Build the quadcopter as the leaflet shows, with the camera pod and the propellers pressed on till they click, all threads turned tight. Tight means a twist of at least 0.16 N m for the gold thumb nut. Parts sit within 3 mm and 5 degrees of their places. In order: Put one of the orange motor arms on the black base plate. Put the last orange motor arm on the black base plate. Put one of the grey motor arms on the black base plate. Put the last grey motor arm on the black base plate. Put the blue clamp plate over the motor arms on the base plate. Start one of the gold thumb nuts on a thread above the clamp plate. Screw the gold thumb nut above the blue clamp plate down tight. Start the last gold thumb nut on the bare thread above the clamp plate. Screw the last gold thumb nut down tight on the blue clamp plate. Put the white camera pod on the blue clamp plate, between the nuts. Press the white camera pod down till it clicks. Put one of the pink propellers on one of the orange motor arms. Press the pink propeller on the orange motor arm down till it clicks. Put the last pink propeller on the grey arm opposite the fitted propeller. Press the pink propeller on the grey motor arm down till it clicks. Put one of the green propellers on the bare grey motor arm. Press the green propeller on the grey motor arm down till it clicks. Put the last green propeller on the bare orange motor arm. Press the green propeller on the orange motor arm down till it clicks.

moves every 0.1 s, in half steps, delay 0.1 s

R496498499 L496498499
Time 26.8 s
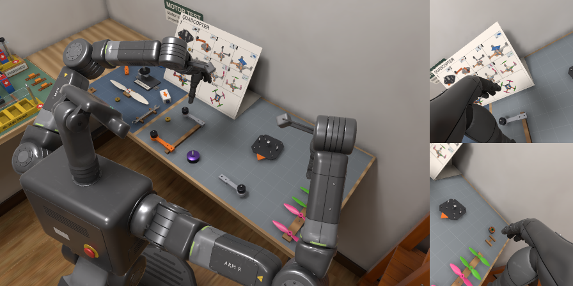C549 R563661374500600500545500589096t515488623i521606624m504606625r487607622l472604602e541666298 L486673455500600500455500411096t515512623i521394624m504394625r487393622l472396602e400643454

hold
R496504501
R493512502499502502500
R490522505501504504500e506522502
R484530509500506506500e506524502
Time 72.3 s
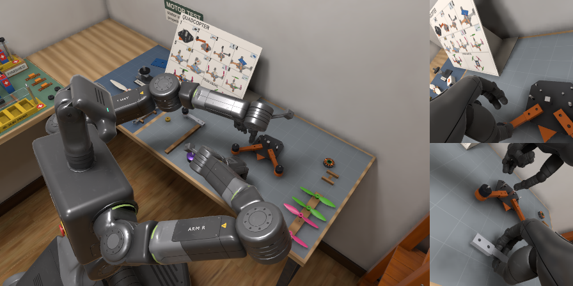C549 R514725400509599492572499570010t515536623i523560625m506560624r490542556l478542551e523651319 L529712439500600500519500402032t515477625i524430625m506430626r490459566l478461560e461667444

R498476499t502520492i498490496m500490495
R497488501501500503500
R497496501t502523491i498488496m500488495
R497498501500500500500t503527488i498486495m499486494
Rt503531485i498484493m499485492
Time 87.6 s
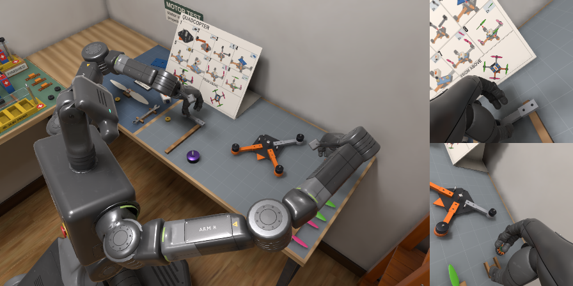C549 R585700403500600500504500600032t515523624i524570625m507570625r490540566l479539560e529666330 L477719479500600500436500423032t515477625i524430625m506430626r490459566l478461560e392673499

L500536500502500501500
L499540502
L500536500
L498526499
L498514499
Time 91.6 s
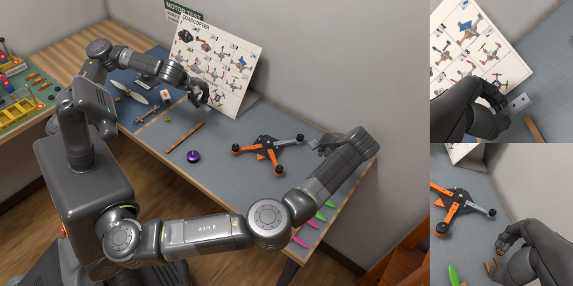C549 R585700403500600500504500600032t515523624i524570625m507570625r490540566l479539560e529665330 L487708477499600501429500430009t515465624i524441625m506441625r490457556l478459551e398669497

L622482471504536499500t501488496i499505498e594492471
L622490471503536499500e591502467
L620496471503536497500t501489496m500506497e591502461
L622502471503536497500
L619512473505536497500t501487495i499506498m500507496
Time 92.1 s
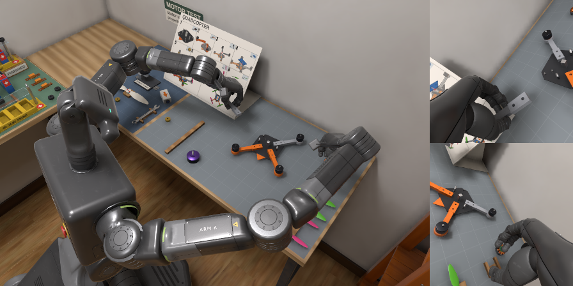C549 R585700403500600500504500600032t515523624i524570625m507570625r490540566l479539560e529666330 L520705469500600504410501457009t515465624i524441625m506441625r490457556l478459551e425667487

L619524473503536497500t502483494i499507498m500508496
L603544476503532497500t502481493i498508497m500509496
L580568481503524497500t502478491i498510496m499511495
L550578489503516499500t502479492
L523572495501508498500e520538486
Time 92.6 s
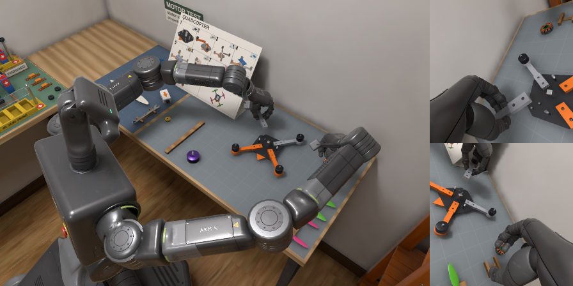C549 R586700403500600500504500600032t515523624i524570625m507570625r490540566l479539560e529666330 L544717463501600506402502480008t515464624i523441625m506441625r490457556l478459551e443676476

L504548501t503478491i499511496
L496522501
Li498510497
Lt502479492
hold
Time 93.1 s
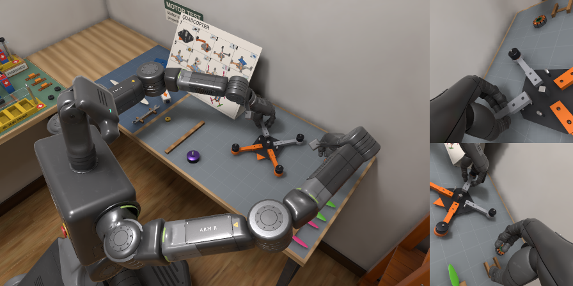C549 R586700403500600500504500600032t515523624i524570625m507570625r490540566l479539560e529665329 L545724463502600506402503481008t515464624i523440625m506441625r490457556l478459551e443679476

Lt502481492i499510496m500510495
Lt502482494i499509497m500509496
Lt501483494
L495496503i499508497
Lt501483494m500508496
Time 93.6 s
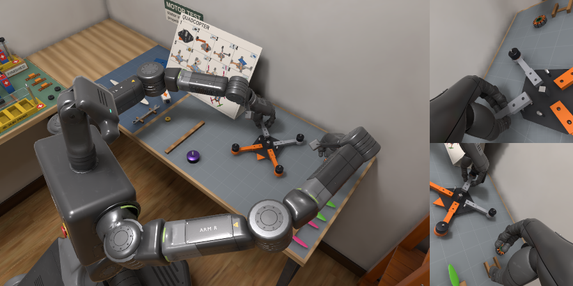C549 R586700403500600500504500600032t515523624i524570625m507570625r490540566l479539560e529665330 L545724463502600506402503481009t515465624i523441625m506441625r490457556l478459551e443679476

Lt501484494i499507497
hold
hold
L497504497499498502500t502481493i498509497m499510496
L497510495t502480492m499511495
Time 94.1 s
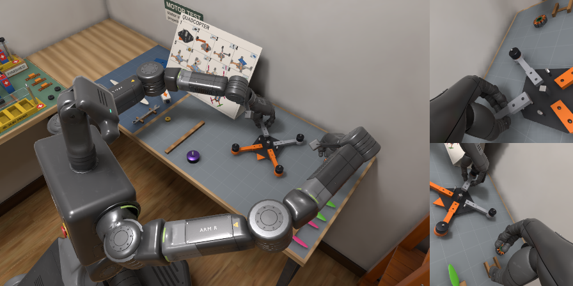C549 R586700403500600500504500600032t515523624i524570625m507570625r490540566l479539560e529665330 L545724464502600506402503481009t515465624i524441625m507441625r490457556l478459551e443679476

L497514495499498502500t502479492i498510497
L497512497
L496508499499500502500
Lt502481493i499509497
Lt502482494m499510496
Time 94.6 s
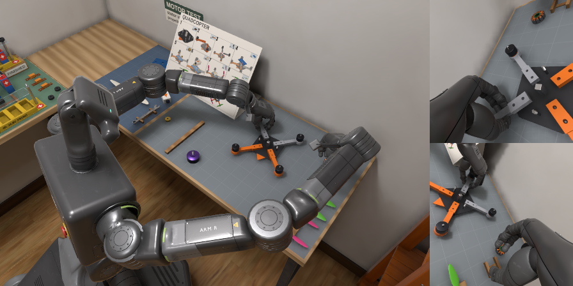C549 R586700403500600500504500600032t515523624i524570625m507570625r490540566l479539560e529665330 L545727463500600506402501480008t515464624i523441625m506441625r490457556l478459551e443680475

hold
Lt501484494i499508497m499509496
L496498499499502497500t501485494i499507497m500508496
Lt501487496i499506498m500507497
L496498501499504497500
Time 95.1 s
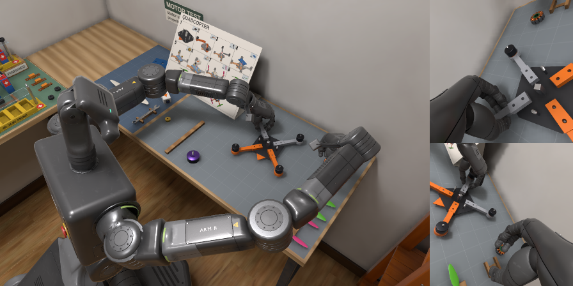C549 R586700403500600500504500600032t515523624i524570625m507570625r490540566l479539560e529665330 L544727463501600505402502481009t515465624i524441625m506441625r490457556l478459551e443680475

L496498501t502483494i499507498m499508496
L496500501
L497502501t501484494m500508496
L497504501t501486495
L498506499
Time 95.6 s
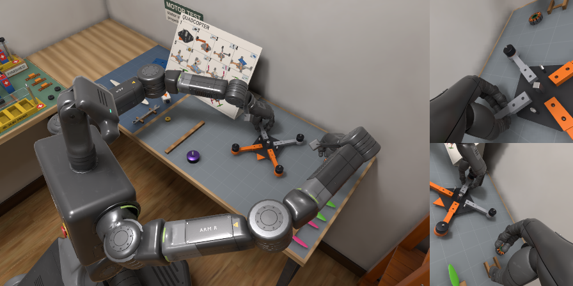C549 R586700403500600500504500600032t515523624i524570625m507570625r490540566l479539560e529665330 L544728463501600505402502482009t515465624i524441625m506441625r490457556l478459551e443681476

L496506499
L496506499i498506498
L496504499m499507497
hold
hold
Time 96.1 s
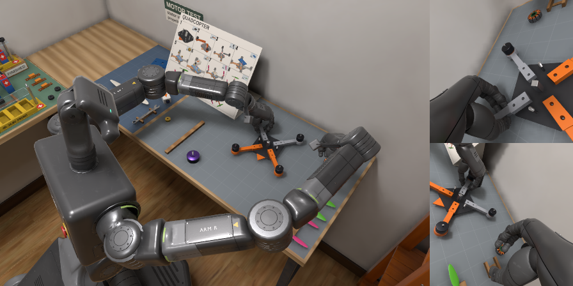C549 R586700403500600500504500600032t515523624i524570625m507570625r490540566l479539560e529665330 L544730463501600505402502482009t515465624i523441625m506441625r490457556l478459551e443682476

L497498501t502484494i499507497m500508496
Li499508497
Lt502483494
Lt502481493i499509497m499510496
Lt501490497i500505499m499505498
Lt500501500i499500500m500501500
Li500499500m500499500
Lt500501500i500498500m500498500
Lt500501500i500498500m500497500
Lt500502500i500497500m500497500
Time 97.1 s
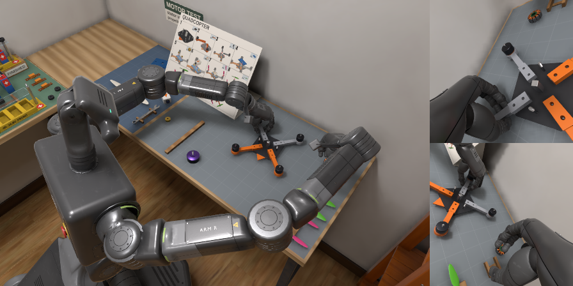C549 R586700403500600500504500600032t515523624i524570625m507570625r490540566l479539560e529665330 L544730463501600505402502482013t515467624i523439625m506439625r490457556l478459551e443682476

Lt500509500i500491500m500491500r500502504l500500502
Li500493500l500501503
Lr500502507l501502506
Lt500503500l500501504
Li501499500r500500503l500500503
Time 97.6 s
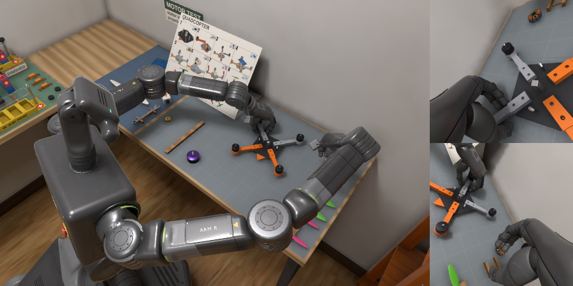C549 R586700403500600500504500600032t515523624i524570625m507570625r490540566l479539560e529665330 L544730463501600505402502482030t515476624i523431625m506430625r490459563l479460556e443682476

Lr500500502l500500502
L496486501r500500502
L496466501
L498442499498500499500r500500501l500500501
L498424499496500501500e503464492
L497426501493500502500e505464491
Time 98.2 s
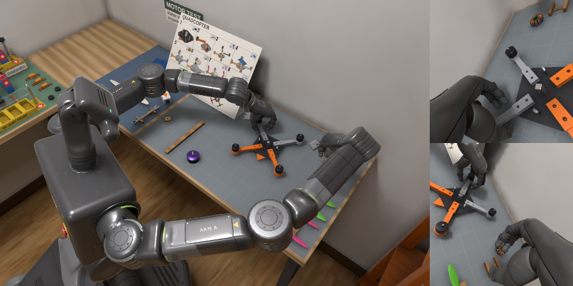C549 R586700403500600500504500600032t515523624i524570625m507570625r490540566l479539560e529665330 L544724463501600504402502482032t515477624i524430625m506430625r490459565l478460558e443680476

L497438501493500502500
L497460501l501501501
hold
hold
hold
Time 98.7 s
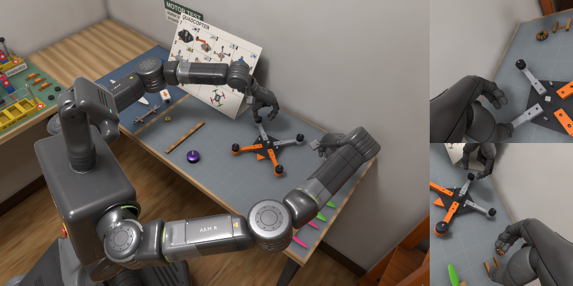C549 R586700403500600500504500600032t515523624i524570625m507570625r490540566l479539560e529666330 L544712463500600500402500482032t515477624i524430625m506430625r490459566l479461560e443673475

hold
Lt500504501i500495502m500498501r500501501
Lt500515502i499483503m500489502r500503512l500501504
Lt500526501i498474501m499476502r498492538l501499526
Lt500529498i497475498m498473500r496453553l497476546
Lt500521497i498482496m498476498r496435540l491441538
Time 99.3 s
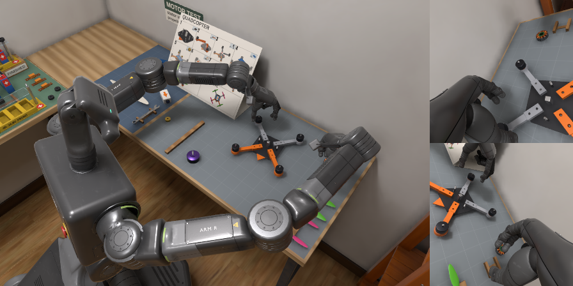C549 R586700403500600500504500600032t515523624i524570625m507570625r490540566l479539560e529666330 L544712463500600500402500482072t515497626i523407628m506412628r489459595l480463578e443673475

Lr499446514l491441515
Lr501478499l497466497
Lr501491498l501487494
L496492501t500493502i500503501m500503500r501500499l501504501
L496464501t500487501i500509501m500508499r500507500l501510504
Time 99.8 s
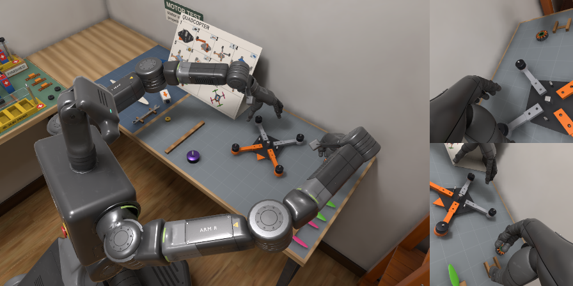C549 R586700403500600500504500600032t515523624i524570625m507570625r490540566l479539560e529666330 L544712463500600500402500482096t515512623i521394624m504394626r487395622l472401605e443673475

L493432502t500485501i500511501m500511500r500512500l500507503
L484398503498496499500t500489500i500512500m500512500r500512500l500504501
L464386507500492500500t500496500i500511500m500512500r500511500e484438499
L432394515500486500500t500495500i500504500m500505500r500505500l500501500
L401416524500480500500i500504500m500505500r500504500
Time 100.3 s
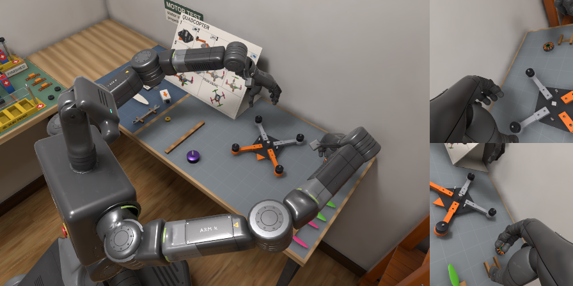C549 R586700403500600500504500600032t515523624i524570625m507570625r490540566l479539560e529665329 L538689464500600500403500477067t515495625i521412626m504411625r488413622l473413609e439661476

L384444539498474499500t500495500m500501500
L376464549500472500500t501482499i500510500m500505500r500501500
L378482562499474502500t500497500i500502500m500501500e401496555
L381488572499476502500t499505500i500498500m500501500e397498548
L386494582499476502500
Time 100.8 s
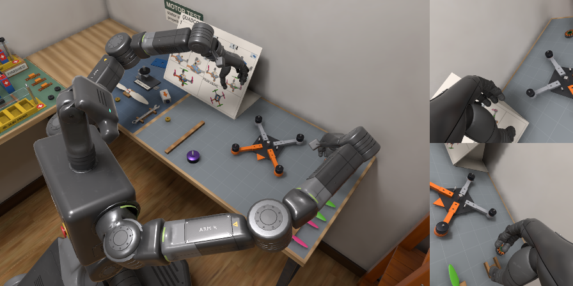C549 R585700403500600500504500600032t515523624i524570625m507570625r490540566l479539560e529665330 L512681475501600500409501458053t516484625i521418626m504415625r488414622l473412609e420658487

L388500587499478502500t500505500
L392500588499478502500
L392498588499478502500
L391498586500478500500e404516514
L391498586500478500500e406516509
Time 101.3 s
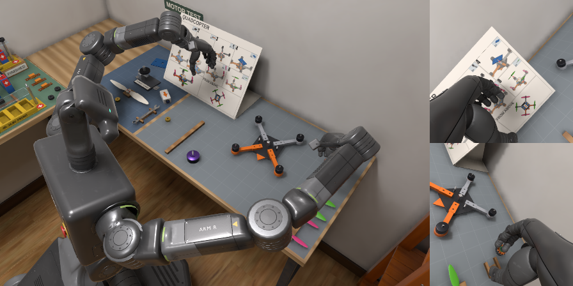C549 R585700403500600500504500600032t515523624i524570625m507570625r490540566l479539560e529666330 L485681497500600500419500441062t515491625i521415626m504415625r488414622l473412609e395662496

L391498586500478500500e410520504
L393498586499478502500e418524500
L395498587499478502500e422522495
L395500587499478502500
L395498587502478501500
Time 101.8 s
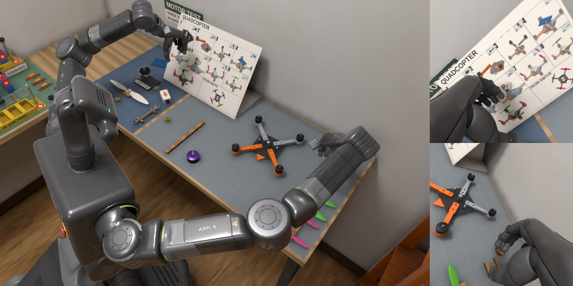C549 R585700403500600500504500600032t515523624i524570625m507570625r490540566l479539560e529665330 L458681519500600499432500427062t515491625i521415626m504415625r488414622l473412609e372667497

L399498588502478501500
L409502596500478500500
L424508607500478500500
L445514619502478501500
L467520624502478501500e529494508
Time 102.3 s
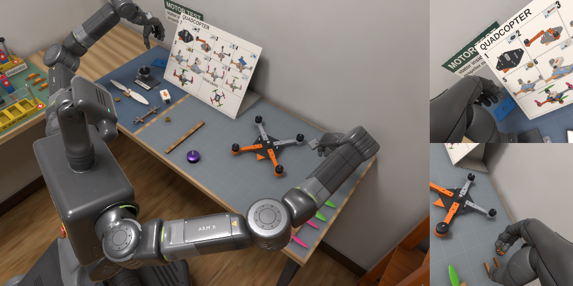C549 R585700403500600500504500600032t515523624i524570625m507570625r490540566l479539560e529666330 L436682544501600499447500415062t515491625i521415626m504415625r488414622l473412609e360672495

L487530626502478501500e549486512
L497542621502478501500
L502570600502482501500
L502598575502488501500
L501616540502494501500
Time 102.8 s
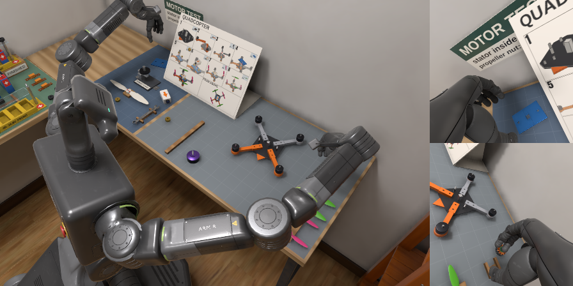C549 R585700403500600500504500600032t515523624i524570625m507570625r490540566l479539560e529665330 L432698574500600499463499407062t515491625i521415626m504415625r488414622l473412609e371673498

L501620515
L502600501503498499500
L501572496
L501536496e497506501
L501512496
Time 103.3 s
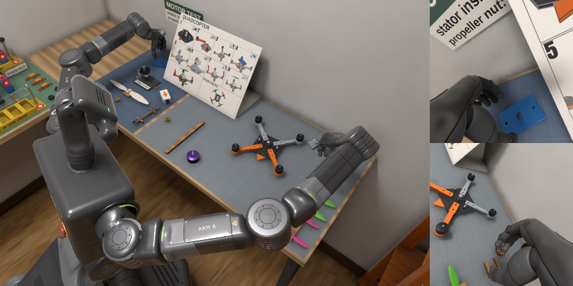C549 R585700403500600500504500600032t515523624i524570625m507570625r490540566l479539560e529665330 L432719577500600500464500407062t515491625i521415626m504415625r488414622l473412609e369680498

hold
hold
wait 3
L502494494
hold
hold
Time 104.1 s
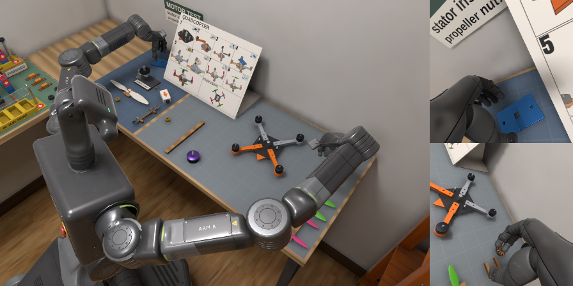C549 R585700403500600500504500600032t515523624i524570625m507570625r490540566l479539560e529665330 L433720577500600500464500407062t515491625i521415626m504415625r488414622l473412609e368679498

hold
L503510499
L506526502500502500500
R499498497 L508540503
L506544502
L503538499
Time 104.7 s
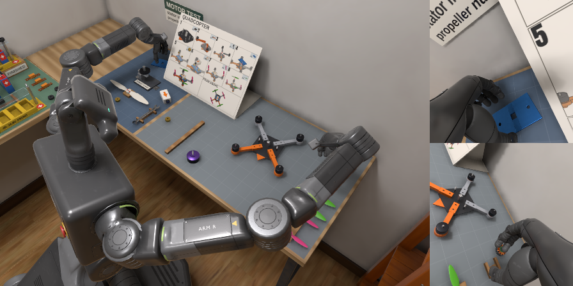C549 R585700403500600500504500600032t515523624i524570625m507570625r490540566l479539560e529665330 L434725577500600500463500407062t515491625i521415626m504415625r488414622l473412609e370681498

L499530497
L499514497
L499504497
hold
Lt500498500i500502500m500503500r500503500l500502500
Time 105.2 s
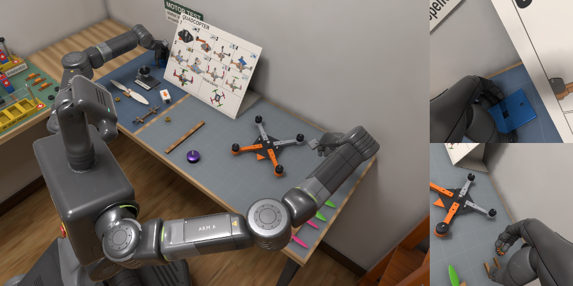C549 R585699403500600500504500600032t515523624i524570625m507570625r490540566l479539560e529665330 L434731577500600500464500407061t515491625i521415626m504415625r488414622l473412609e370683498

Lt500496500i500505500m500505500r500505500l500505500
Lr500505500
Lt500496500i500505500m500505500r500505500l500504500
Lt500496500i500505500m500505500r500505500l500504500
Lt500496500i500505500m500505500r500505500l500504500
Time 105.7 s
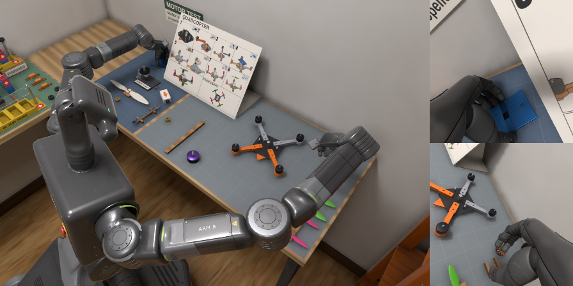C549 R585700403500600500504500600032t515523624i524570625m507570625r490540566l479539560e529665330 L434731577500600500464500407055t515489625i521418626m504420625r488421622l473418609e370683498

Lt500501500i500505500m500499500r500505500l500504500
Lt500501500i500505500r500505500l500504500
Lt500499500i500501500m500501500r500502500
Lt500493500i500502500m500503500
Lt500491499i500504499r500501500
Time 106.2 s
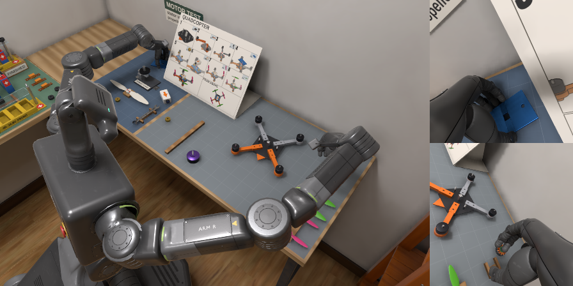C549 R585700403500600500504500600032t515523624i524570625m507570625r490540566l479539560e529665330 L434731577501600500464500407053t515489625i521421626m504422625r488426622l473424609e370683498

Ll500501500
L499500497t500492499i500505499m500504499r500502499
L499494497r500503499l500502500
L499488497t500492500r500501500
L499482497t500493500i500504500m500503500l500502500
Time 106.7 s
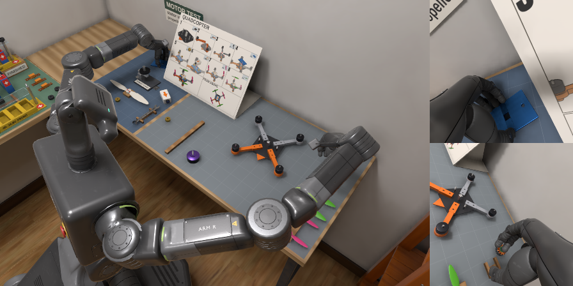C549 R585700403500600500504500600032t515523624i524570625m507570625r490540566l479539560e529665330 L434731577500600499464500407042t515482624i521426625m504424625r488428621l473426609e370683498

L501474498t500494499i500504500m500504500r500501500l500502500
L499464497t501493499
L499458496t501491499i500505500
L499456496r500501500
L501462498
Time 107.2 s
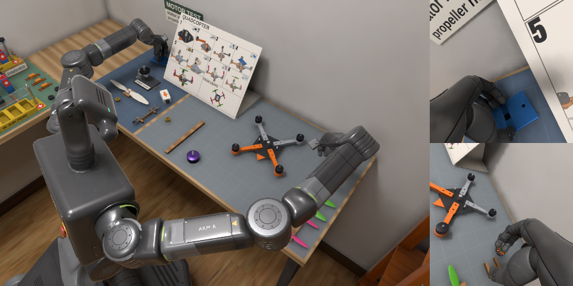C549 R585700403500600500504500600032t515523624i524570625m507570625r490540566l479539560e529665330 L434724577500600500464500407041t515482624i521426625m504424625r488429621l472428609e370681498

L501476498
Lr500501500
hold
L499496497
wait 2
L499466497
L497432495e508474501
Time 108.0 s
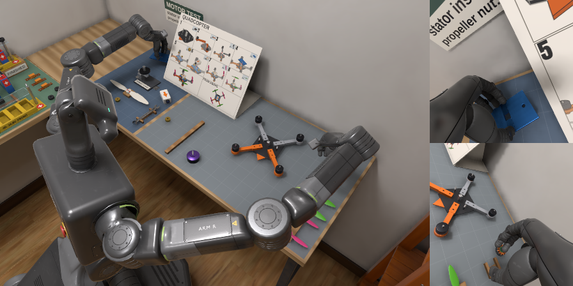C549 R585700403500600500504500600032t515523624i524570625m507570625r490540566l479539560e529665330 L434721577500600500464500407041t515482624i521427626m504424626r488430621l472428609e370680498

L494396487
L481382475502502501500
L462390451500504500500
L443410426500504500500
L442438402500506500500
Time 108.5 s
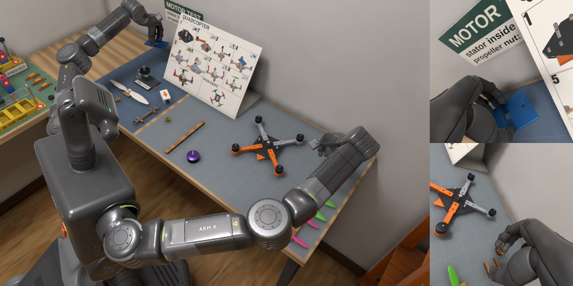C549 R585700403500600500504500600032t515523624i524570625m507570625r490540566l479539560e529666330 L429696571500600500462500407041t515482624i521427626m504424626r488430621l472428609e364674496

L458456387500506500500
L504474383497506501500
L551486386497506501500
L586494396e523488506
L600498405498504499500e542480512
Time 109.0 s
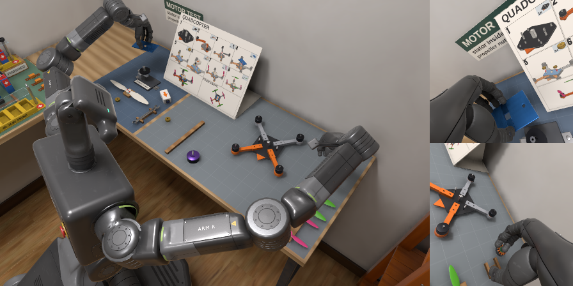C549 R585699403500600500504500600032t515523624i524570625m507570625r490540566l479539560e529666330 L426688547500600501458501409041t515482624i521427626m504424626r488430621l472428609e354676493

L605498407e556476517
L602498410500504500500e568474517
L602498410e573476516
L601498412501504498500e580474512
L602498410499504497500e588472509
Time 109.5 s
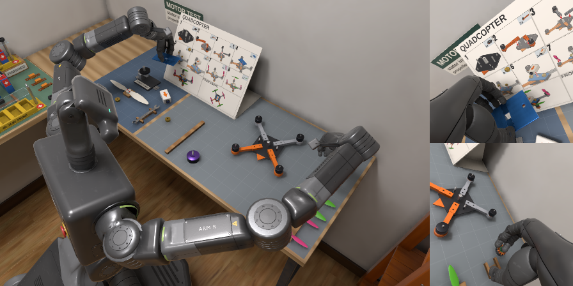C549 R585700403500600500504500600032t515523624i524570625m507570625r490540566l479539560e529666330 L452688525500600501456501410041t515482624i521427626m504424626r488430621l472428609e367670497

L602496410
L602498410498504499500
L601498412
L601498412501504498500e605472483
L600496411
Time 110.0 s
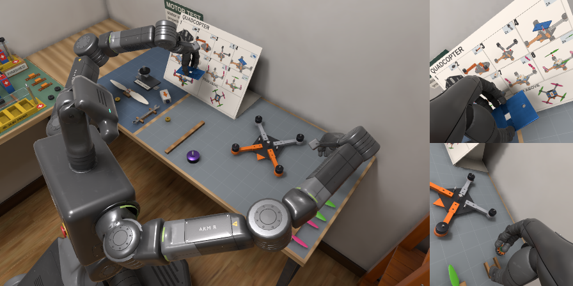C549 R585700403500600500504500600032t515523624i524570625m507570625r490540566l479539560e529666330 L478688503501600500453500412041t515482624i521427626m504424626r488430621l472428609e391664497

L599496413501504498500
L599498413
L601498412501504498500
L601498414e608484442
L601498414501504498500e605484432
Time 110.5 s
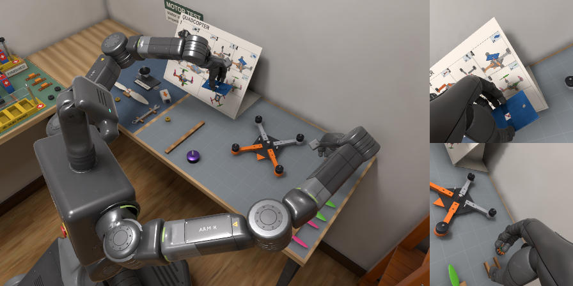C549 R585700403500600500504500600032t515523624i524570625m507570625r490540566l479539560e529665330 L504688481502600500451501413041t515482624i521427626m504424626r488430621l472428609e419659488

L599496413e600488424
L599496413499504497500e598492415
L599496413
L599500413501504498500
L596506416501504498500
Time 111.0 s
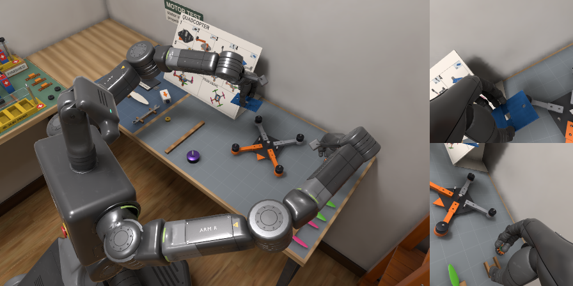C549 R586700403500600500504500600032t515523624i524570625m507570625r490540566l479539560e529666330 L530688459502600500448501414041t515482624i521427626m504424626r488430621l472428609e443656468

L583530429501508498500
L563558445501510498500
L535590472e523550476
L511606493499504497500e509552510
L497596503499502497500
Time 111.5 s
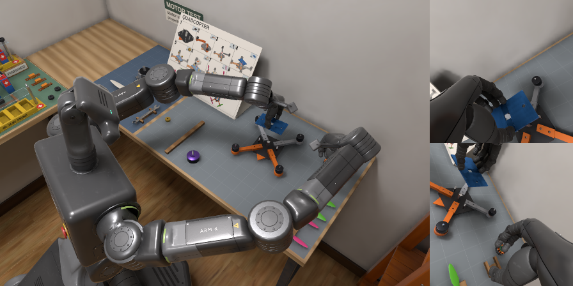C549 R586700403500600500504500600032t515523624i524570625m507570625r490540566l479539560e529665330 L549699442502600500443501418041t515482624i521427626m504424626r488430621l472428609e458663449

L495572503
L496536499
hold
hold
hold
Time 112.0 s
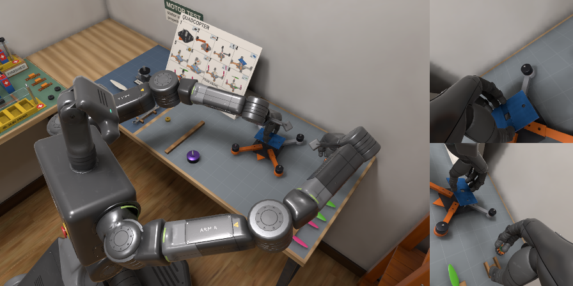C549 R586700403500600500504500600032t515523624i524570625m507570625r490540566l479539560e529665330 L549715443503600500443502418041t515482624i521427626m504424626r488430621l472428609e458670452

hold
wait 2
L495498503
L494498504
L494498504
hold
